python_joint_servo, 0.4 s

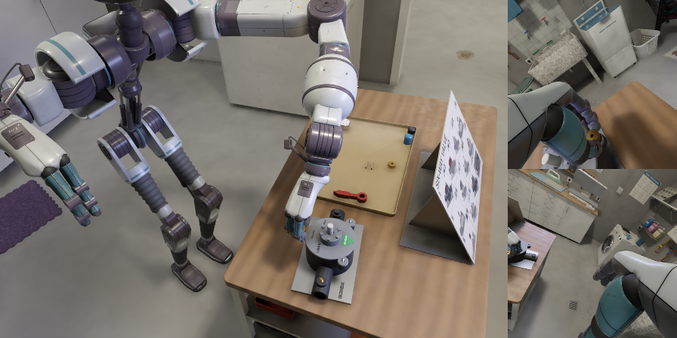R joints 103 94 -42 126 -88 87 -146, 496 -454 1293, 0 0 -100, 100 0 0, 119, tips 21 -14 152, 30 130 154, 6 130 155. L joints 115 32 -106 95 102 -39 -21, 722 -49 921, 1 0 -100, -23 97 0, 16, tips 21 -39 154, 34 -75 154, 9 -75 154. Torso joints 464. Base. Camera 1124 -569 1795, -52 49 -69, 76 64 -12
right.servo_j([1.803, 1.644, -0.739, 2.207, -1.535, 1.526, -2.555])
right.gripper.move(0.119)
right.move_thumb(0.021, -0.014, 0.152)
right.move_index(0.030, 0.130, 0.154)
right.move_middle(0.006, 0.130, 0.155)
left.servo_j([2.011, 0.550, -1.846, 1.654, 1.776, -0.677, -0.369])
left.gripper.move(0.016)
left.move_thumb(0.021, -0.039, 0.154)
left.move_index(0.034, -0.075, 0.154)
left.move_middle(0.009, -0.075, 0.154)
torso.move(0.464)
base.move(0.000, 0.000, 0.000)

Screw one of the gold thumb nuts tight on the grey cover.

right.servo_j([1.801, 1.650, -0.742, 2.208, -1.533, 1.522, -2.558])
left.servo_j([1.781, 0.456, -1.493, 1.421, 1.947, -1.187, -1.105])
left.gripper.move(0.001)
left.move_thumb(0.022, -0.054, 0.149)
left.move_index(0.033, -0.068, 0.152)
left.move_middle(0.009, -0.071, 0.152)
